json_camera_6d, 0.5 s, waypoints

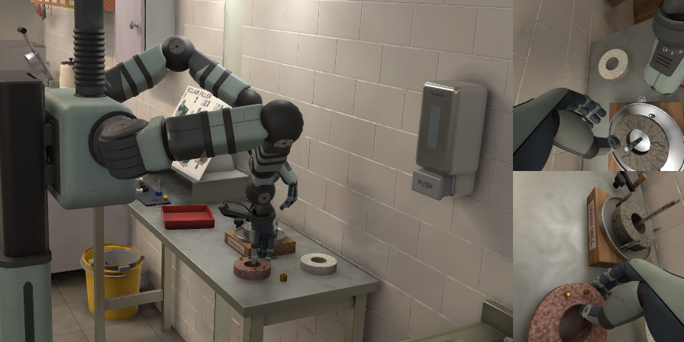R 0 221 1667, -12 99 -1, 26 4 97, 20, tips 12 21 105, 18 53 105, 4 53 105, -10 48 102. L 48 79 1761, -35 88 31, -89 -41 17, 32, tips 12 -17 105, 18 -62 106, 3 -62 106, -11 -62 103. Base. Camera 1394, 5 -97 -25
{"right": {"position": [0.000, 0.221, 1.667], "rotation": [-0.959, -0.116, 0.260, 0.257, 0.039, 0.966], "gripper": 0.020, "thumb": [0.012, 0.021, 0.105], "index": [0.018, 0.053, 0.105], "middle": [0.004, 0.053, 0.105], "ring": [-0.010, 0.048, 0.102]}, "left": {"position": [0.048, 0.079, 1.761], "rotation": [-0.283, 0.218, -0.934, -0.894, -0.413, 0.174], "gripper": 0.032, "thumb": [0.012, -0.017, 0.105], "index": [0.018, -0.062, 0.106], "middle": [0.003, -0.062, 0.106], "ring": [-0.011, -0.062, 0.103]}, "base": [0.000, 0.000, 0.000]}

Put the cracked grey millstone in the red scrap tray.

{"right": {"position": [0.000, 0.221, 1.667], "rotation": [-0.959, -0.117, 0.259, 0.256, 0.044, 0.966], "gripper": 0.004, "thumb": [0.013, 0.048, 0.095], "index": [0.017, 0.037, 0.099], "middle": [0.004, 0.045, 0.102], "ring": [-0.010, 0.045, 0.101]}, "left": {"position": [0.046, 0.151, 1.781], "rotation": [-0.282, 0.217, -0.934, -0.896, -0.407, 0.176], "gripper": 0.032, "thumb": [0.013, -0.017, 0.105], "index": [0.018, -0.062, 0.105], "middle": [0.003, -0.062, 0.106], "ring": [-0.010, -0.062, 0.103]}, "base": [0.000, 0.000, 0.000]}
